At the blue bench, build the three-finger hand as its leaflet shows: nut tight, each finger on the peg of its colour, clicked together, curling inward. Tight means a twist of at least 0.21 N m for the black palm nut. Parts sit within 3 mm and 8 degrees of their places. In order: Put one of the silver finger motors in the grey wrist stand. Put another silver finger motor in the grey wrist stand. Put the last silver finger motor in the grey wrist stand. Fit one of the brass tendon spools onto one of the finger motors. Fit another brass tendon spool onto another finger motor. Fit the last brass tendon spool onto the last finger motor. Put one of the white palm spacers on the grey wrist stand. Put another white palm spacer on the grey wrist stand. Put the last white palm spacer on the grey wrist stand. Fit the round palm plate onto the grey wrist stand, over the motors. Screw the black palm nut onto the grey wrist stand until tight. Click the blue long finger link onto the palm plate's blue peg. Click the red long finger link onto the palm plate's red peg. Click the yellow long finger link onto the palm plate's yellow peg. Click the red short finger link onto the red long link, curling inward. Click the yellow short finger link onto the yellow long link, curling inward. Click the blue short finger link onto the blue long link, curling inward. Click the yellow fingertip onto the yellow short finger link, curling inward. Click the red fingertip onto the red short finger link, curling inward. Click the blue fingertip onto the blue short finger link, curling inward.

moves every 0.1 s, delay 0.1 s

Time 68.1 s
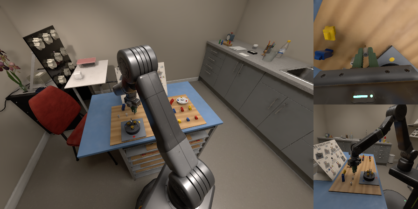C543 R458658399499600500587501451012e486539336 E531543

R513472461500481500500
R514478458500477500500
R515481456500476499500
R515482456499476499500
R515486458499477500500
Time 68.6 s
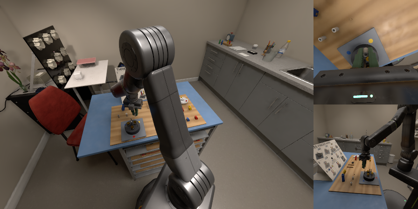C543 R464645378500600501599500487012e495525319 E531543

R513491463499480500500
R509500474500486500500
R505506486500492500500
R503506495
R502502498499499500500
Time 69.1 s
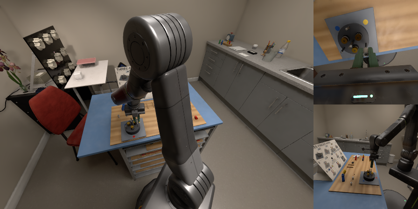C543 R469644364500600501599500514012e501518308 E531543

hold
hold
hold
R500502500
R500504500
R501505500
